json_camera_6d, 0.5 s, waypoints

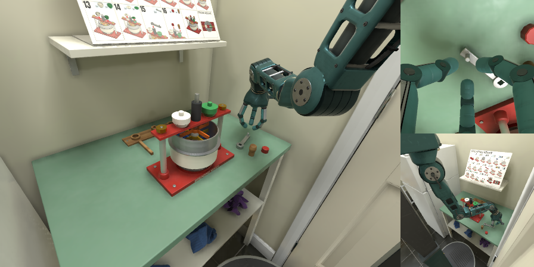R 208 -37 776, -6 84 53, -37 48 -80, 25, tips 0 -21 152, 18 11 153, -18 10 152. Base. Camera 1237, 6 -84 -53
{"arm": {"position": [0.208, -0.037, 0.776], "rotation": [0.928, 0.245, -0.280, -0.367, 0.477, -0.799], "gripper": 0.025, "thumb": [0.000, -0.021, 0.152], "index": [0.018, 0.011, 0.153], "middle": [-0.018, 0.010, 0.152]}, "base": [0.000, 0.000, 0.000]}

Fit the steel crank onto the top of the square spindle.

{"arm": {"position": [0.203, -0.003, 0.797], "rotation": [0.931, 0.244, -0.272, -0.360, 0.486, -0.797], "gripper": 0.026, "thumb": [0.000, -0.022, 0.152], "index": [0.018, 0.011, 0.153], "middle": [-0.018, 0.010, 0.152]}, "base": [0.000, 0.000, 0.000]}
